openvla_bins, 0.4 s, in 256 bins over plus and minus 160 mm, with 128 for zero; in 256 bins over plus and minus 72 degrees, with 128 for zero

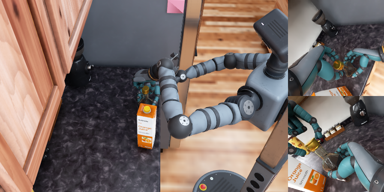R 4 29 1368, -41 85 -33, -90 -32 29, 55, tips 14 5 124, 20 75 126, 4 76 126, -13 76 122, -28 71 109. L 4 -32 1285, 0 69 73, 80 43 -41, 45, tips 15 -17 124, 24 -77 125, 6 -77 125, -10 -40 66, -22 -39 60. Camera 1116, 0 -68 -73

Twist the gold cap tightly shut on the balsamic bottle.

128 128 128 128 128 128 107 128 128 128 128 128 128 128 128 128 128 128 128 128 128 128 128 128 128 128 79 76 120 128 128 128 128 128 128 128 128 128 128 128 128 128 128 128
